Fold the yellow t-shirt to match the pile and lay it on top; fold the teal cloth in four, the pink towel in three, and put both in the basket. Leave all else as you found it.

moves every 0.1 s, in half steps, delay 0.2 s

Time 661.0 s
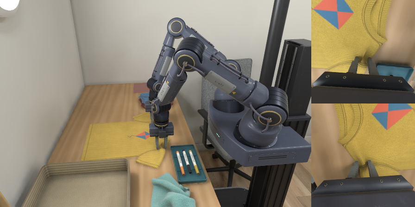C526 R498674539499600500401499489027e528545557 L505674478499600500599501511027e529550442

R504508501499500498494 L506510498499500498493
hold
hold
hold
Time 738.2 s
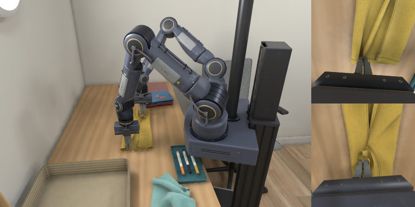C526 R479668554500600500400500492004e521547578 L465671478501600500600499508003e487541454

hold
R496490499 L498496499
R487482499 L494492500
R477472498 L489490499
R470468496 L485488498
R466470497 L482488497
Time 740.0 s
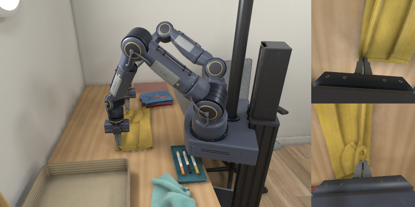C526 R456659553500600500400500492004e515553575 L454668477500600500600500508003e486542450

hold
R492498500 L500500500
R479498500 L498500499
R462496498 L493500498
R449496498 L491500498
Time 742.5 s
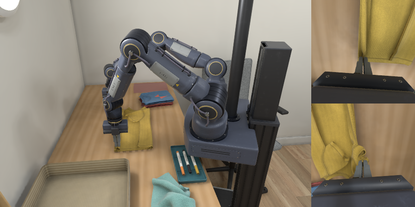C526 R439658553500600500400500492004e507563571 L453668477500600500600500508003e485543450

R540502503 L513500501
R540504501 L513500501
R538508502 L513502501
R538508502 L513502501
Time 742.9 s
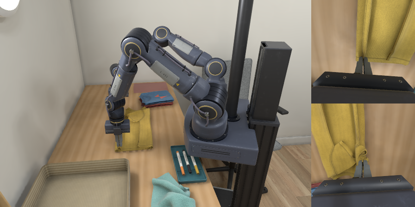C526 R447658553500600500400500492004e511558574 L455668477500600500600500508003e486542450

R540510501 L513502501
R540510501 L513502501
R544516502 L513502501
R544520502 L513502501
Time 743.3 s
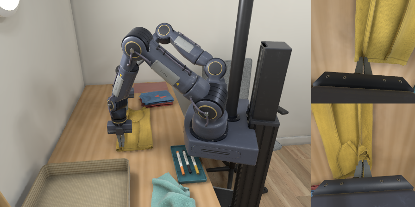C526 R455660553500600500400500492004e514554576 L458669478500600500600500508003e486542451

R544526502 L515504500
R544528502 L515506500
R536524502 L513504501
R525516501 L508502500
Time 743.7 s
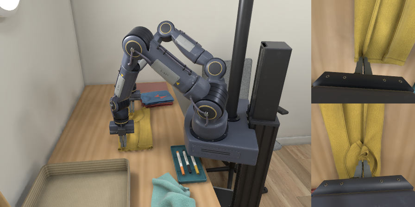C526 R464665554500600500400500492004e517552578 L460670478500600500600500508003e486542452

R515508500
L504500499
hold
hold
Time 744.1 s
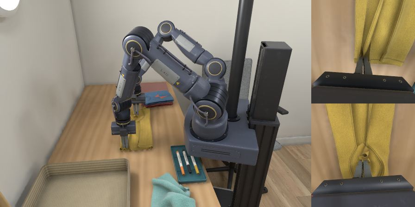C526 R470669554500600500400500492004e517552578 L462671478500600500600500508003e487542453

hold
hold
hold
R499500498
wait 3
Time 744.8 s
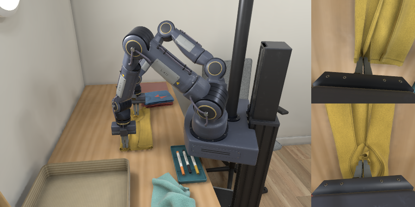C526 R470669554500600500400500492004e517552578 L462671478500600500600500508003e487542453

R504502499 L502500499
R504506501 L502502499
R504508501 L502504499
R504506501500500500510 L502504499500500500510
R504504499500500500506 L502502499500500500506
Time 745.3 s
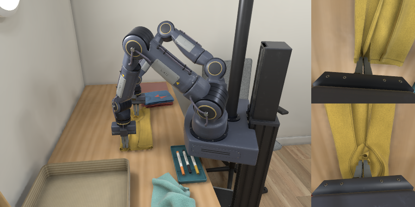C526 R470670554500600500400500492004e516552578 L462671478500600500600500508003e486542454

R506502498500500500512 L502502499500500500511
R506500500
R506498500500500500511 L504500499500500500513
R506500500 L506500498
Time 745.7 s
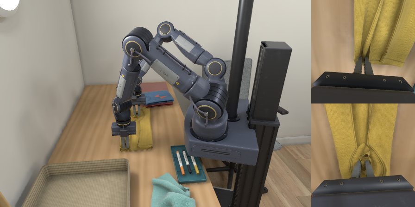C526 R470671554500600499400500492014e516553578 L462672478500600500600500508008e486542454

R508500500 L508498500
R513500501 L510500499
R519500503 L513500501
R526500505 L515500500
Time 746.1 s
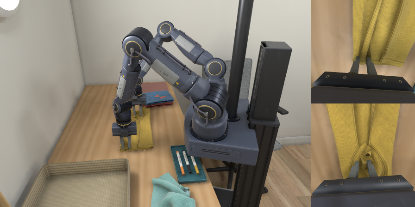C526 R472671554500600499400500492025e517552578 L463672478500600500600500508021e486542454

R531500506 L515498502
R528500505 L515500500
R526498503500500500503 L512498499500500500503
R521490500 L508490500
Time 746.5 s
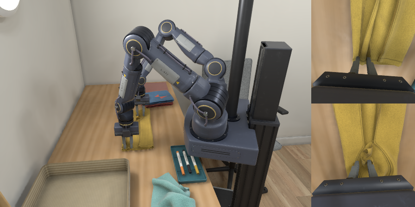C526 R477671555500600499400500492025e519550579 L466672478500600500600500508021e487541456

R516478498 L506478500500500500504
R513464494 L504466499
R512454492 L501458498
R511452489 L501458498
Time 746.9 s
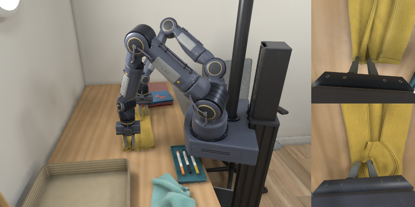C526 R481668555500600499400500492028e523546579 L467669478500600499600500508025e490538454

R511456489502504499500 L501466498502502499500
R510460485502516499500 L501474498500516500500
R510466483500530500500 L501482498500530500503
R511468478500536500500 L499486498500536500500
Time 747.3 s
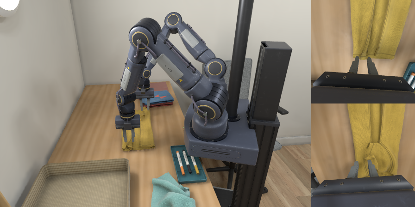C526 R483659554500600500400500493028e527540578 L467662478500600500600500507025e493534450

R511468474500538500500 L497488497500538500500
R510468470500538500500 L497488497500538500500
R512468468500538500500 L497488497500536500500
R513468463500538500500 L495488497500536500500
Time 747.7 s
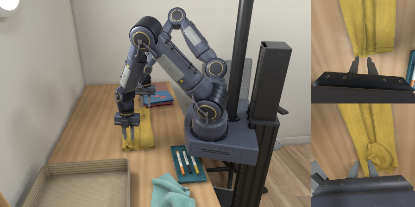C526 R485651548500600500402500521028e531533573 L466658477500600500598500479027e494533445

R512468461500538500500 L493488496500538500500
R513468459500538500500 L493488496500540500500
R513470459500538500500 L495490497500538500500
R513470457500538500500 L495492497500538500500
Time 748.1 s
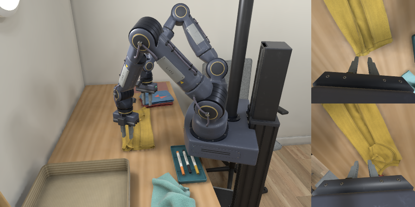C526 R487646541500600500411499545028e534529568 L465656477500600500590500456028e493533441

R511472457500538500500 L493492498500538500500
R510474460500536500500 L493492496500538500500
R510476462498536501500 L493492498500536500500
R510476462498538501500 L495494497500536500500
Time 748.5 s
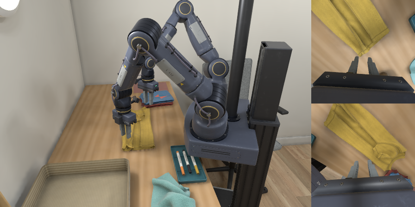C526 R489639531500600501429499571028e537524560 L463654476500600500570500429028e493534437

R511478464499538498500 L496494499501538502500
R508480469500538500500 L495494497501538502500
R506484471500538500503 L495494497500538500503
R508486475500538500500 L498496499500538500500
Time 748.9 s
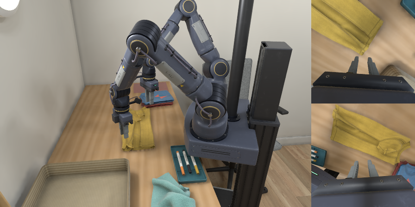C526 R491634523500600500452500588028e539522555 L462653476500600500548500412028e492535434

R507490481500536500500 L498498501500538500500
R505492488500536500500 L500498500500536500500
R504494493500534500500 L500498500500534500500
R503496495500522500500 L502498499500522500500
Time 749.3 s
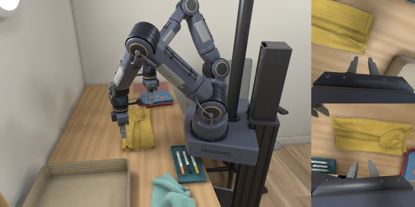C526 R492631518500600500479500598031e541520551 L461653475500600500521500402031e491537431

hold
hold
R502500501
hold
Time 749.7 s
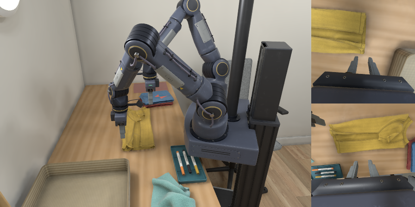C526 R492631518500600500492500600031e541520550 L461652475500600500508500400031e491537430

hold
hold
hold
R502500501
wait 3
R504502493
R503508482 L502500501
R502518470 L503504503
R501526458500500500503 L503506503500500500503
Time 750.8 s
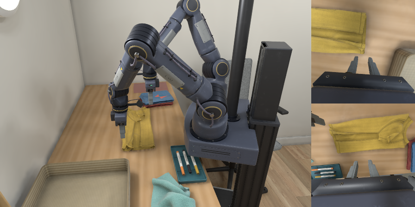C526 R492631517500600500492500600031e541520550 L461652475500600500508500400031e491537430

R502532448 L503508503
R502538439 L503508503
R502546435 L505510505
R502548435 L505512505500500500504
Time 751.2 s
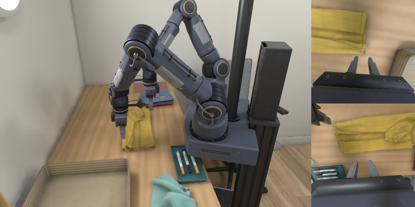C526 R492637509500600500492500600033e535522543 L461654476500600500508500400031e490538431

R503550437 L505514505
R503550437 L504516505
R503552443e466538451 L504516505
R504550453498500501503e469538457 L504518505
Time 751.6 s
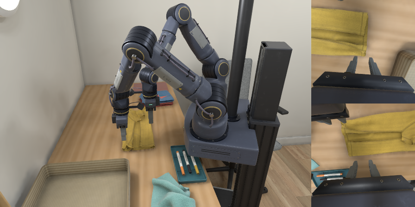C526 R492647495500600501492499600034e527529530 L461657477500600500508500400035e489539432

R502546468e477532463 L504518505
R502544479e481530468 L503520503
R502542491e481528478 L502526501
R504542499e482528482 L501532504
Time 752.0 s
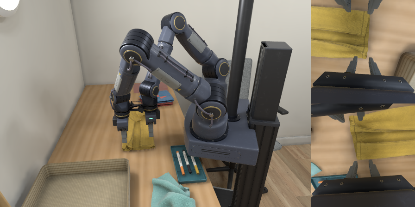C526 R493659484501600500492500600034e521536520 L462661478500600500508500400035e486542434

R502538501e483526484 L501534504
R501532502e486522487 L502532501
R502526501e489518489 L504528501
R502522501e490516493 L502522501
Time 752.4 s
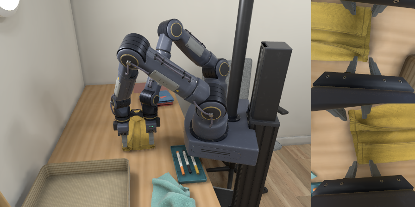C526 R493668483500600500492500600037e518542515 L462668478500600500508500400035e483546437

R500516500e492512494 L502516499
R501514502501500502497e493512496 L502514499
R502508501501500502509e495508497 L502510501
R504506501e496506499 L502510499
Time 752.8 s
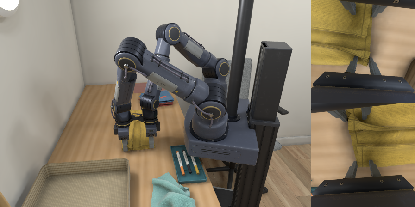C526 R492673483500600500492500600037e515546513 L462673478500600500508500400035e480549439

R502506501e496506501
R502506501499500498495e496506501 L502510499498500501495
hold
hold
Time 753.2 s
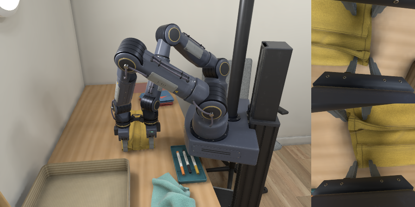C526 R492674483499600500492499600034e515546513 L462673478500600501508501400034e480549439

hold
hold
hold
R504506501498500501493 L503510497498500499493
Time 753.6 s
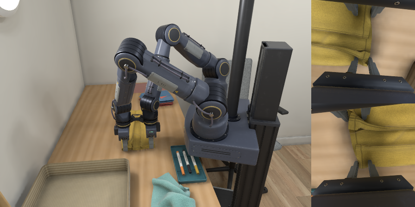C526 R492674483500600500492500600029e515546513 L462673478499600501508501400030e480549439

hold
R504506501500500500494 L503510495498500499493
hold
R504506499499500498493 L504510493496498501494
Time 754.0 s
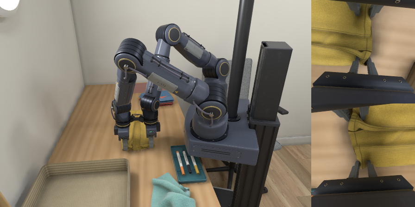C526 R492674483499600500492500600018e515546513 L462673479500600502508502400018e480550439

hold
R502506501500500500494 L504510493496500499494
R502506501500500500494 L504510493498500499494
L503510495498500499500
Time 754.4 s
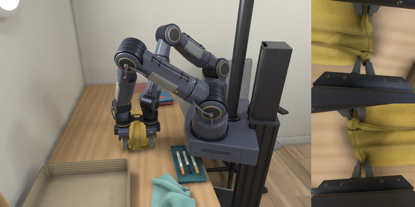C526 R492674483499600500492500600006e515546513 L462673479499600501508501400007e480549439

hold
hold
R504506499499500498490
hold
hold
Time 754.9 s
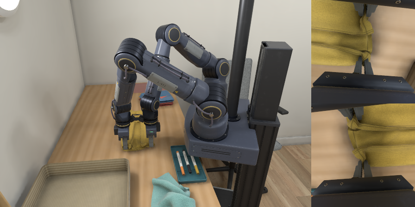C526 R492674483499600500492500600006e515546513 L462673479500600501508501400007e480549439

hold
hold
hold
hold
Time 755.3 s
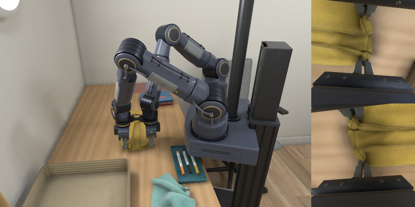C526 R492674483500600500492500600005e515546513 L462673479500600501508501400007e480549439

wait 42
R502506501
R503500503 L503504497
R504492505 L502494499
R503478510 L502480506498500501490
R501466512 L503468512
R501460512 L502462516
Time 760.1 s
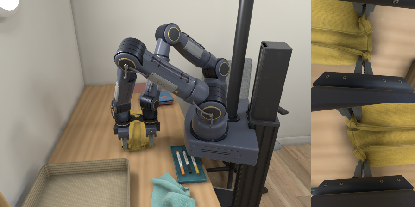C526 R492672483500600500492500600005e515546514 L461672479500600500508500400005e481549439

R501462512 L500462516
R501472510 L501470512
R502480508 L502478508
R503490503
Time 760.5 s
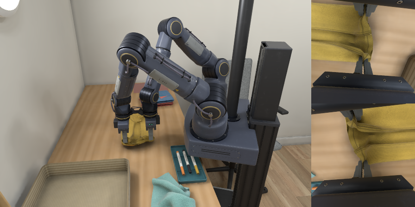C526 R492665486500600500492500600005e518540518 L461665482500600500508500400004e483545439

R502496501 L501496502
hold
hold
R502492506 L502490508
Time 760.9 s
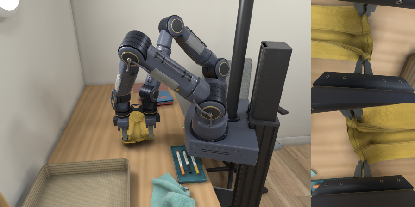C526 R492663486500600500492500600005e519538520 L461663482500600500508500400004e484544438

R499482513 L500480515
R500468523 L497468526
R498458532 L495460535
R496450538 L496452545
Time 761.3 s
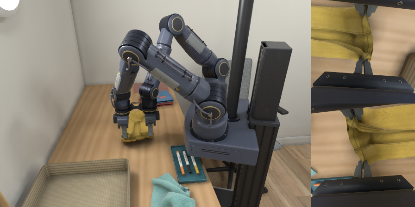C526 R492659489500600500492500600005e521536523 L461659485500600500508500400004e485542439

R498452544 L495450549
R498454546 L494452552
R498460546 L495460549
R496468547 L498468552
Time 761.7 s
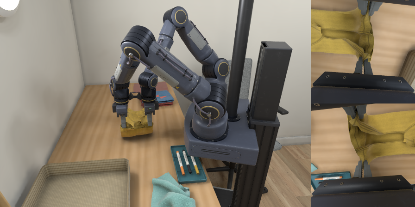C526 R491650497500600500492500600005e525531531 L460650494500600500508500400004e487540441

R496474551 L498474552
R497476557 L497476557
R498478559 L496478561
R497480563 L497480563
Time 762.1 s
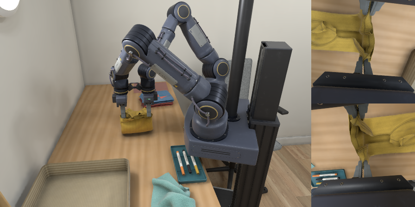C526 R490643509500600500492500600005e530526542 L458643507500600500508500400004e487540449

R498484565 L496484561
R496486566 L495486564
R494492562 L497492563
R496498559 L496498561503500503500
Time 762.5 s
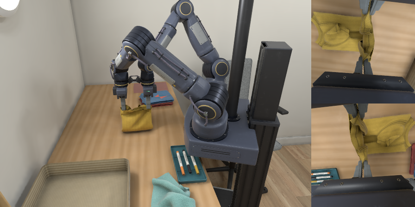C526 R489639521500600500492500600005e534524549 L457639519500600500508500400004e486542455

R497504557 L495504557504500505500
R497510557 L496508559504500507500
R497514555 L497514557504500507500
R498516552 L497518555506500507500
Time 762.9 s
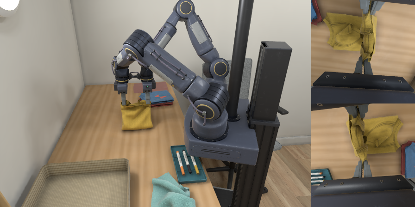C526 R488640536500600500492500600005e536524558 L456640534497600502508502400004e486548468

R496520553501500502500 L497520555505500505500
R496522551 L497522555504500505500
R497522549 L498524552504500507500
R498526551 L498528552506500507500
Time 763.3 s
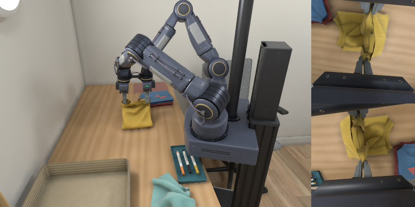C526 R487644546500600500492500600005e536525562 L455644544494600504508505400004e486552475

R498532551 L498530551506500507500
R498538551 L497536549504500507500
R496540547 L496540547505500509500
R497538542 L499540542506500507500
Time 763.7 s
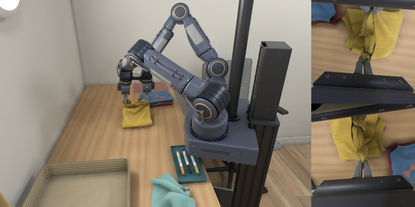C526 R486651559500600500492500600005e533530569 L454651557489599508508509401004e487561486

R498536538 L498538536506500507500
R500534529 L498532530504500505500
R498532523 L501530525504502505500
R500530521 L500530521
